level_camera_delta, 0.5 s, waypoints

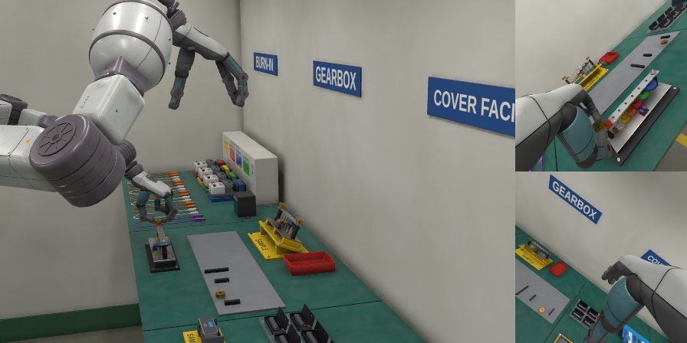R -115 153 1408, 0 100 0, 94 0 34, 119, tips 21 -14 152, 30 130 154, 6 130 155. L -332 608 1990, 3 100 -1, -99 3 10, 11, tips 27 -36 133, 26 -78 136, 9 -56 78. Base. Camera 691, -1 22 98, 100 2 0

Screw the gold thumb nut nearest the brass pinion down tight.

R500500500 L525470451500502500511t497507500i499492499m500500507 B500500500
